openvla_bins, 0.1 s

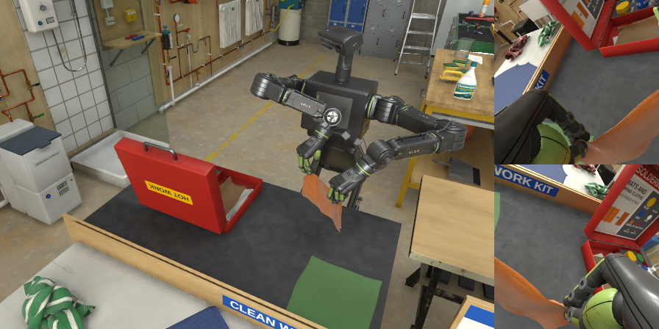R 237 25 1363, 2 85 53, -88 27 -40, 0, tips 14 35 125, 23 46 124, 8 50 125, -10 43 56, -22 42 51. L 309 121 1219, -2 79 62, 97 -14 21, 0, tips 13 -37 123, 23 -48 125, 6 -51 123, -10 -43 56, -22 -42 51. Base. Camera 996, 1 -83 -56

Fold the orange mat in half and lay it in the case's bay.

128 128 128 128 128 128 0 128 128 128 128 128 128 128 128 128 128 128 128 128 128 128 128 128 128 128 128 128 0 128 128 128 128 128 128 128 128 128 128 128 128 128 128 128 131 130 122
